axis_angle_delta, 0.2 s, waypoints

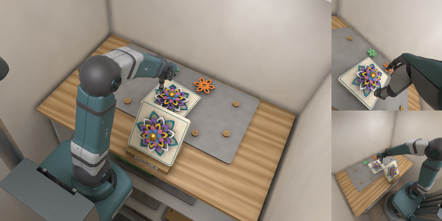R 554 28 221, 1 0 -100, 100 3 1, 44, tips 15 6 124, 16 87 125, 6 43 74. Base. Camera -218 -365 1209, 53 26 -81, 52 -85 7

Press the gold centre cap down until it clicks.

done
